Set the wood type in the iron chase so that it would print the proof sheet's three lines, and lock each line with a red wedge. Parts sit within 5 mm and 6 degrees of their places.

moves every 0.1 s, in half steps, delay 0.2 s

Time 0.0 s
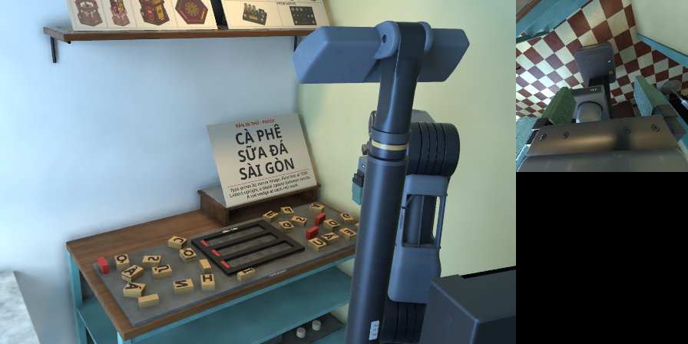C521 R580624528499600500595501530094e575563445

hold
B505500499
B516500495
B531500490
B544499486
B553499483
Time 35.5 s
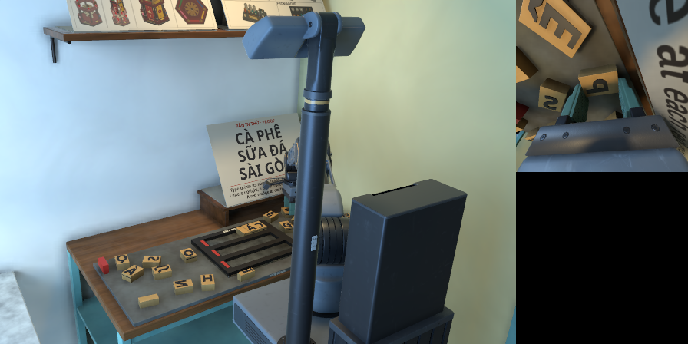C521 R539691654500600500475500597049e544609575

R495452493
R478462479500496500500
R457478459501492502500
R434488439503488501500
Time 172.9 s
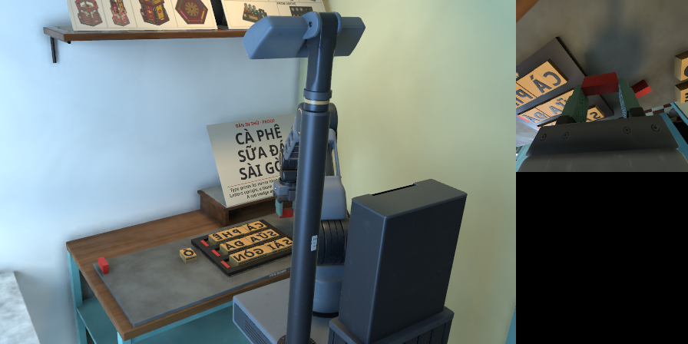C521 R529678619499600502597501522049e542579551

R387500447500560504500
R387502447500560504500
R387504447500560506500
R386504447500560506500
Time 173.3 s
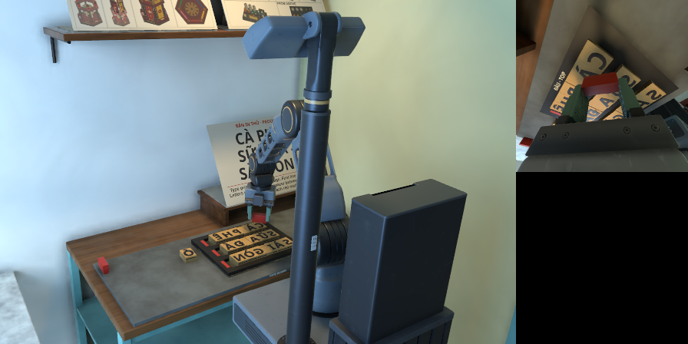C521 R502679605498600504596503473049e530575543

R387504447500560504500
R390506448500558504500
R401510454500554506500
R418512464500544504500
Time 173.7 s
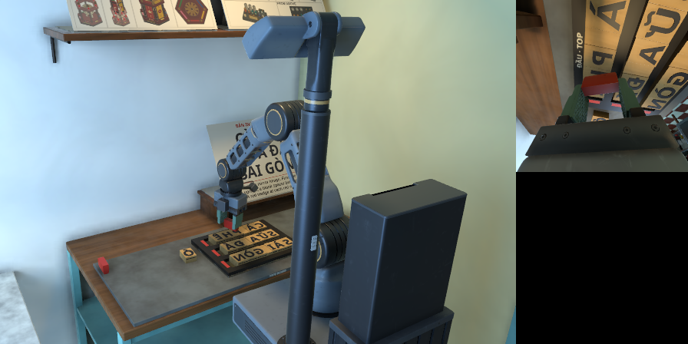C521 R477680593497600505575505434049e520576539

R448518478499528503500
R474524489501512502500
R492520497501504502500
R500514500
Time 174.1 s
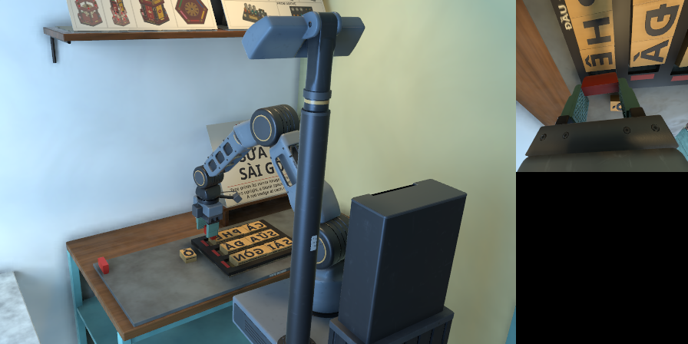C521 R465683587496600506558507419049e514579538

R501508502
hold
R500500500
hold
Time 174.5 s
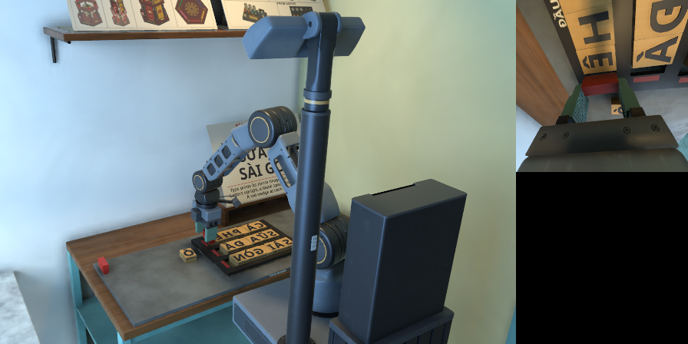C521 R465686587496600506557507418049e513580539

hold
R500502500
R501506502500502500500
R503508501
R504506498
R501506497497500499500
R500508500495500498500
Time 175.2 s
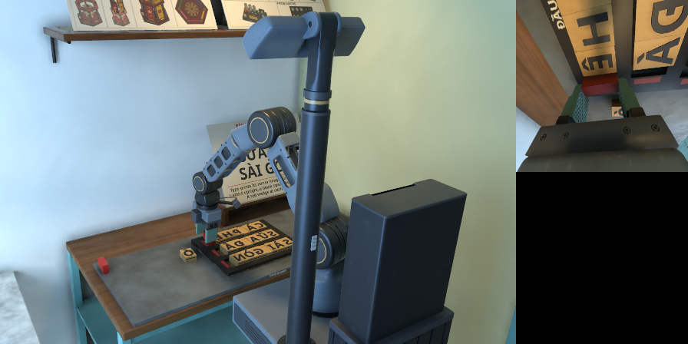C521 R465687587496600506556507418049e513581540

R499510503494500496500
R501510502494500496500
R501510502494500496500
R499506503
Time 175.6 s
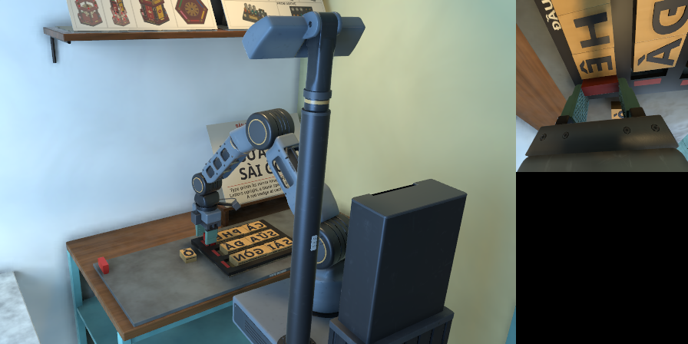C521 R465689587498600502557503418049e512582541

hold
hold
R500502500500500500511
hold
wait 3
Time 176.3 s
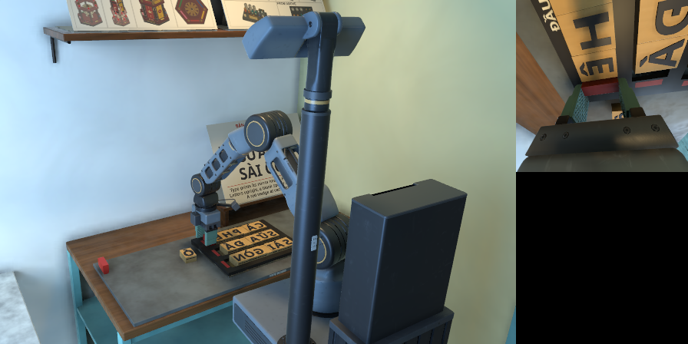C521 R465690588500600500557500418049e510584542

hold
R500494500
R500482500
R497474499
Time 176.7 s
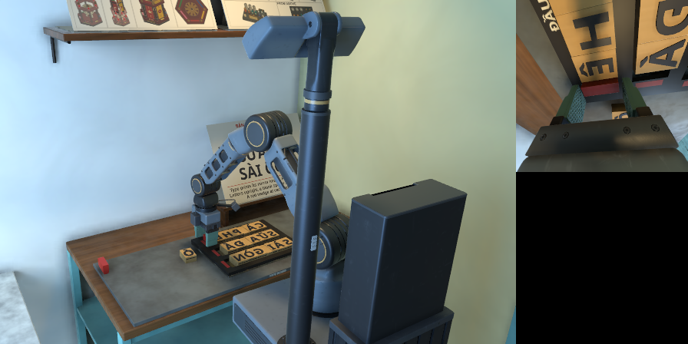C521 R465690588500600500557500418060e510584542

R491472495
R475476486500502500507
R447484470
R417490456
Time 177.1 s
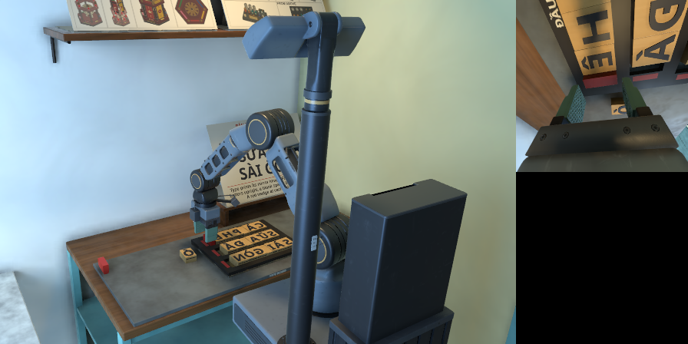C521 R464685587500600500556500417060e511582540

R397494445500502500500
R386494439
R381496436500502500500
R381498436
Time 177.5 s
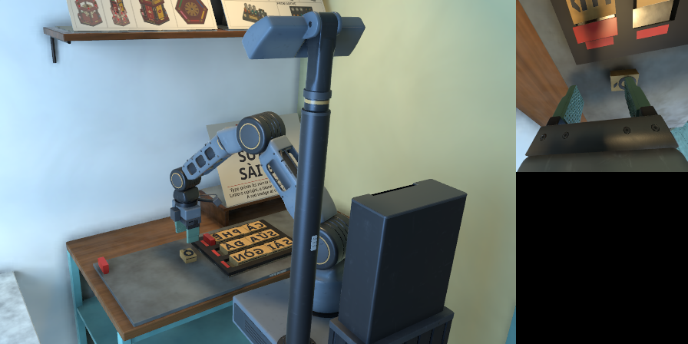C521 R445682576500600500555500417067e501586535

R378502435501502502500
R378504435
R381506436500502500500
R390508442
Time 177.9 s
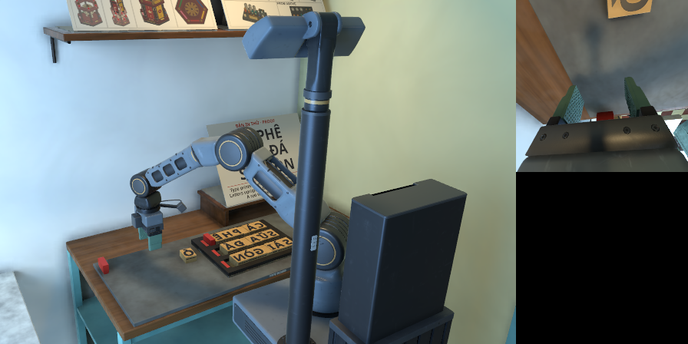C521 R419682562500600500554500416067e487599530

R411508452499502503500
R431508463
R453506476
R473508487
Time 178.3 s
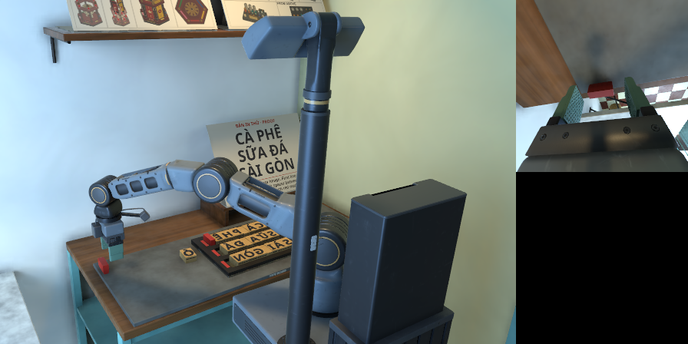C521 R397683550500600500553500415067e476620525

hold
hold
R498500501
hold
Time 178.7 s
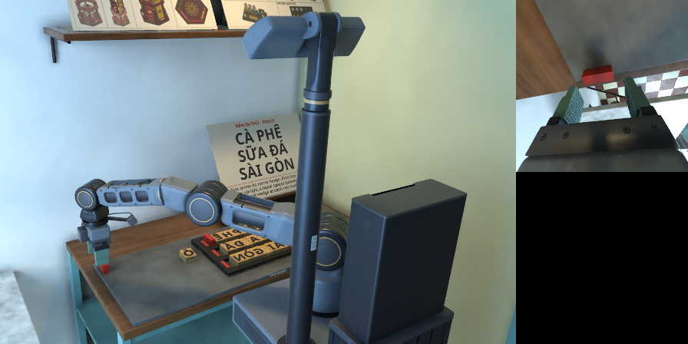C521 R392685547500600500553500415067e474628525

R500500500
hold
hold
hold
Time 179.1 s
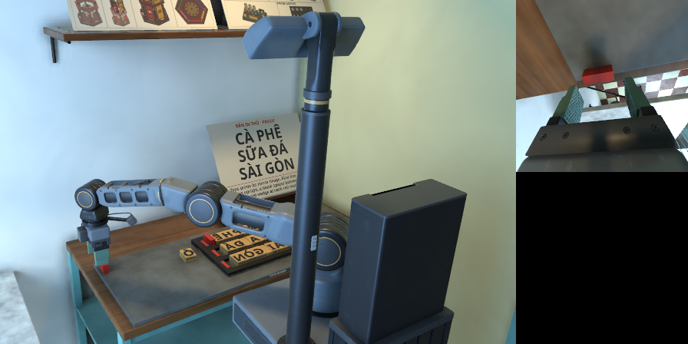C521 R392685547500600500553500415067e474628525

R500504500
R502508499
R501510497
R501510497
R501512497500498500500
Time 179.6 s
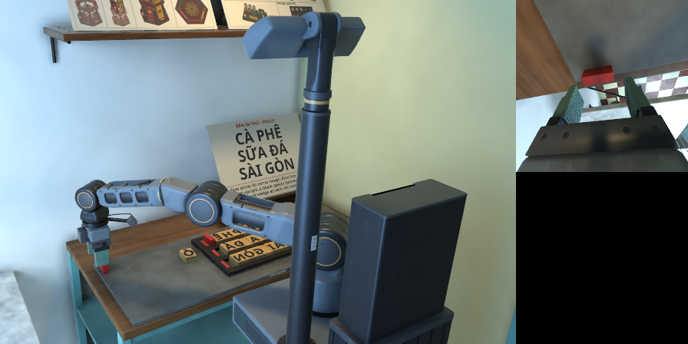C521 R392686547500600500553500415067e474628525

R502510499
R502510499
R500510500
R500512500
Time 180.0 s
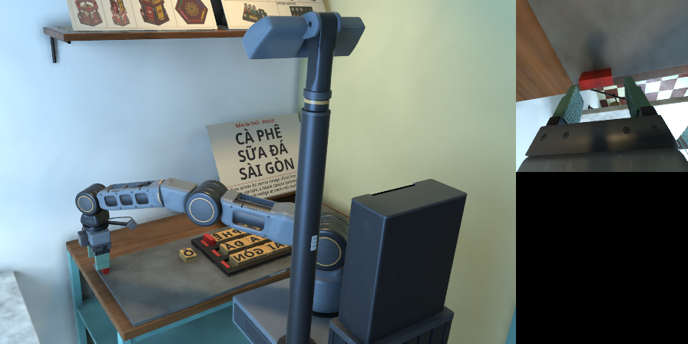C521 R392688546500600500554500416067e474627524

R500512500
R500510500
hold
hold
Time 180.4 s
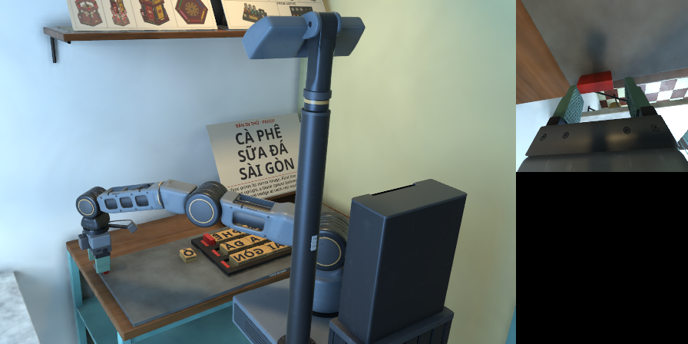C521 R393691546500600500554500416067e474629524

hold
R500500500500500500473
hold
hold
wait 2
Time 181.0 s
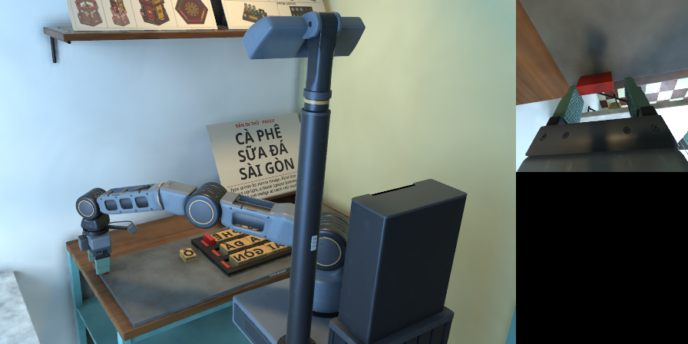C521 R392691546500600500554500416067e474629524

hold
hold
hold
R500496500
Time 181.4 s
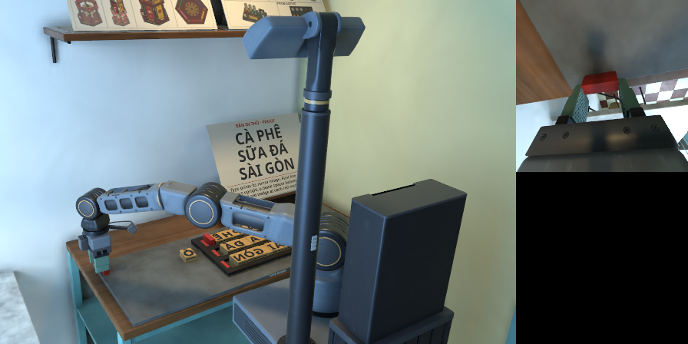C521 R392691546500600500554500416049e474629524

R500482500
R501464502
R503450501
R510448503
R530462509
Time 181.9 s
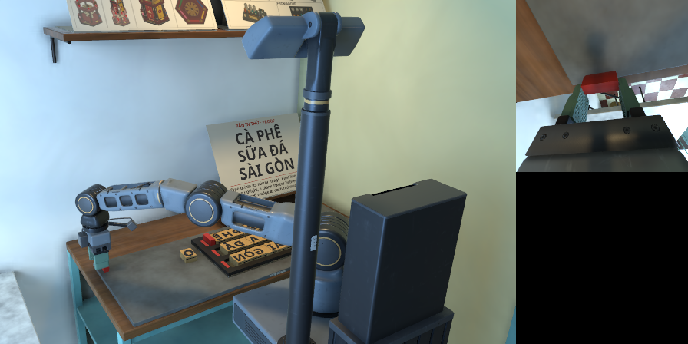C521 R392687546500600500554500416049e474627524

R553476517502498499500
R576486523503498501500
R593490527
R611492532503498501500
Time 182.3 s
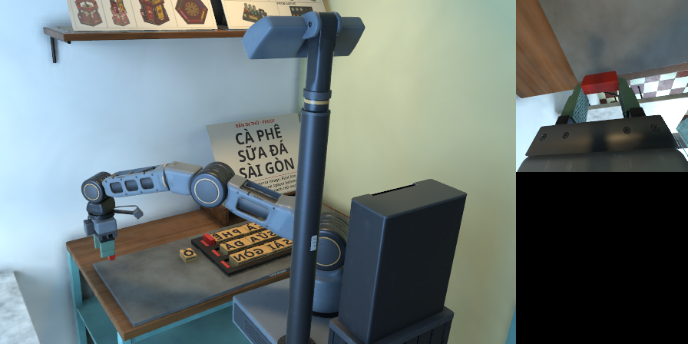C521 R398679548500600500554500416049e478612525

R621494537
R625496537502498499500
R625500537
R625502537502498499500
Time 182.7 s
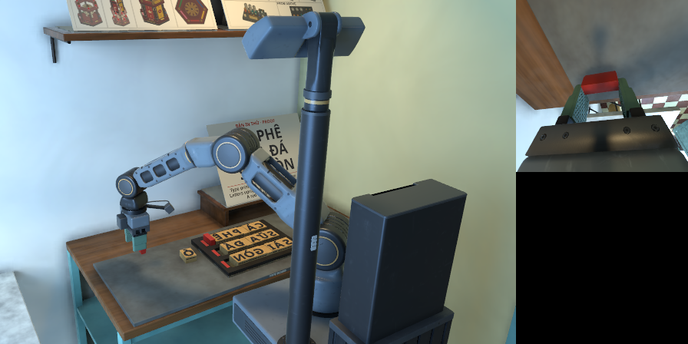C521 R424677556498600503555503417049e497586526

R625504537
R625506537502498499500
R621508537503498501500
R611512532
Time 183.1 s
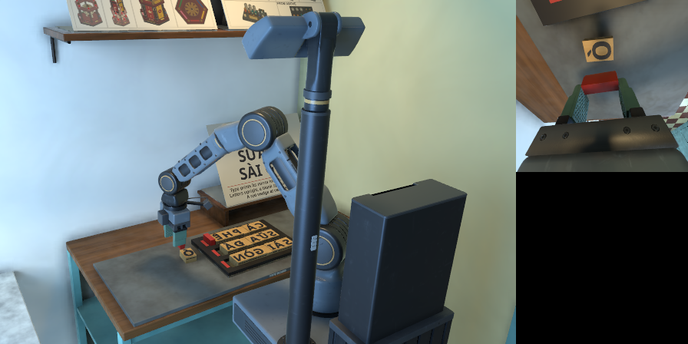C521 R448677564497600504556505417049e509577527

R591518527502500499500
R560524519
R530528509
R510526503
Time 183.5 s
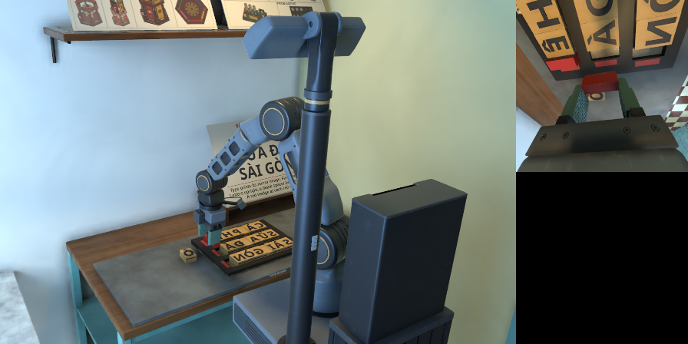C521 R471680571495600506557507418049e520572528

R501520502
R500512500
hold
hold
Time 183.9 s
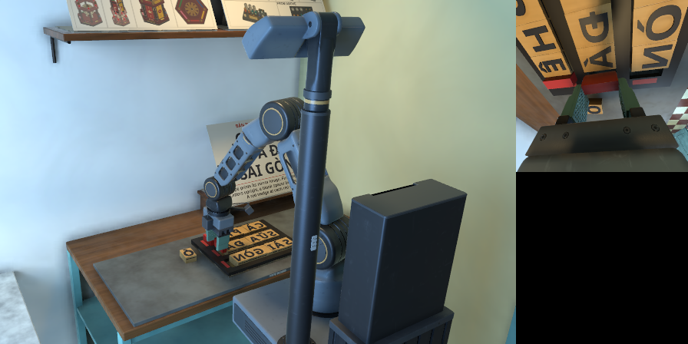C521 R475685572496600506557507418049e520573530

R500500500
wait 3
R501502502
R503506503
R503508503498500501500
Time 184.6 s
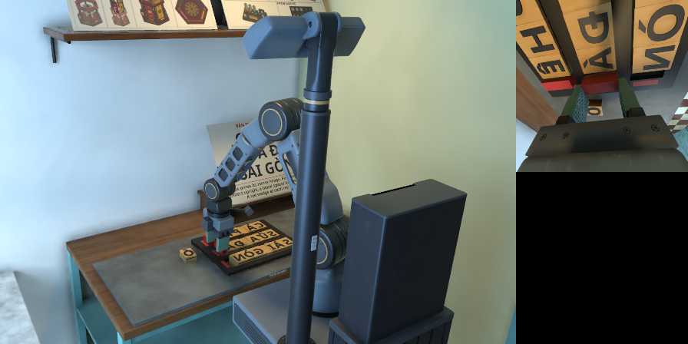C521 R475686572496600506557507418049e519573531

R502508499
R502508499497500499500
R500508500494500496500
R499510503494500496500
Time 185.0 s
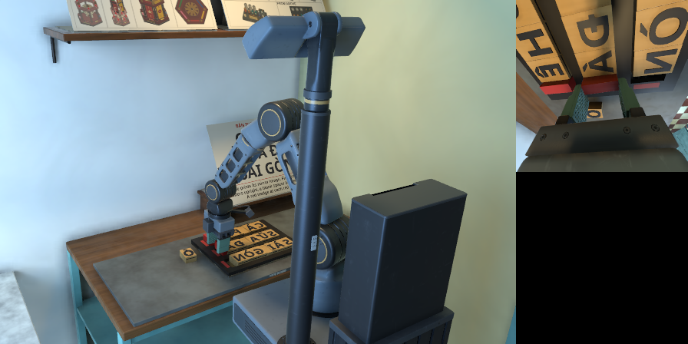C521 R476687573496600505557506418049e519574532

R499512503494500496500
R500510500494500496500
hold
R500504500
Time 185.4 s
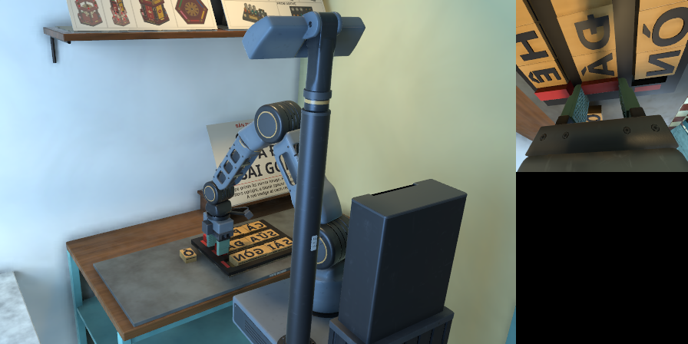C521 R476689573500600500557500418049e517576534

hold
hold
R500500500500500500500
hold
hold
hold
R500500500500500500511
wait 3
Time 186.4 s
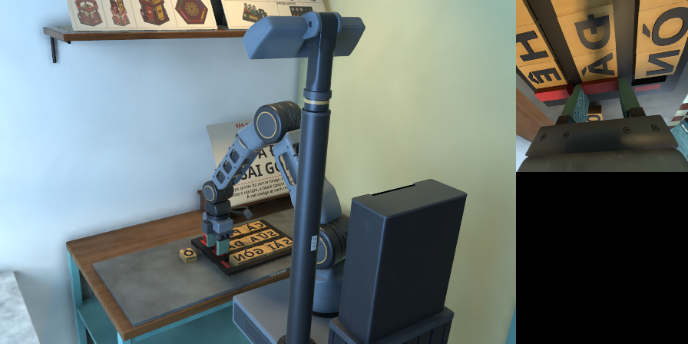C521 R476689573500600500557500418049e517576534

hold
R500492500
R500480500
R505474502500502500500
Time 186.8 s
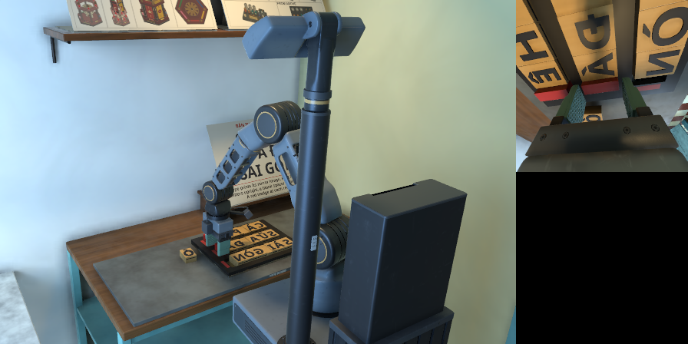C521 R476689573500600500557500418060e517576534

R514474507500506500500
R538482519500518500500
R563490533500532500500
R584494546500544500500
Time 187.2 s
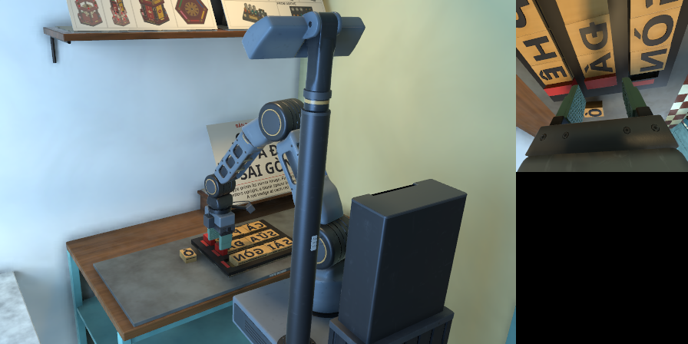C521 R478684574499600500554500416060e519574532

R597492551500550500500
R604494553499552498500
R607496556499554498500
R605498556501552497500
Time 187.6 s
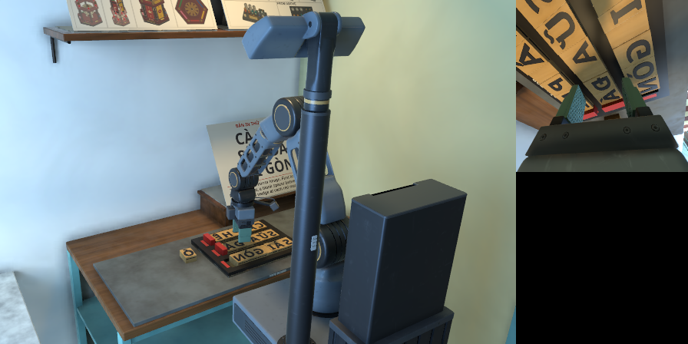C521 R500682586499600499517500402060e530571535

R607500556502552499500
R607502556502554499500
R605502556501554497500
R605504556499554498500
